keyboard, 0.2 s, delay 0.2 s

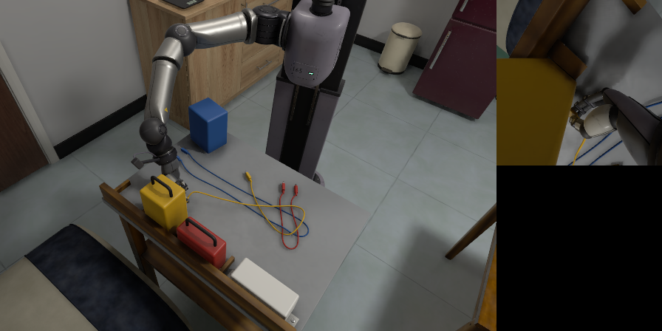R -122 746 554, 65 38 -65, -24 92 30, 3, tips 13 36 101, 20 53 107, 6 52 106, -8 34 55. Base. Camera 788, 5 73 68, 100 -7 0

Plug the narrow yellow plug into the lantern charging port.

> a1 s1 i1 j2 x3
